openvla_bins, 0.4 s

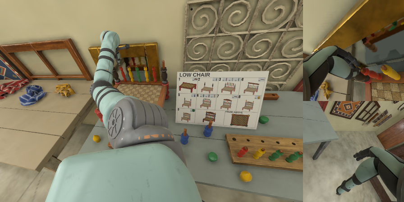R 537 324 7, 13 71 69, 98 -20 2, 81, tips 13 -10 103, 18 89 104, 3 90 105. L -209 -244 803, 10 70 71, 36 64 -68, 2, tips 13 -33 103, 19 -47 104, 5 -48 104. Base. Head 81 43. Camera 641, -14 -71 -69

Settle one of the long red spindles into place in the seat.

128 128 128 128 128 128 255 128 128 128 128 128 128 128 128 128 130 129 127 124 133 123 0 128 125 127 128 129 127 128 130 128 128 128 128 128 128
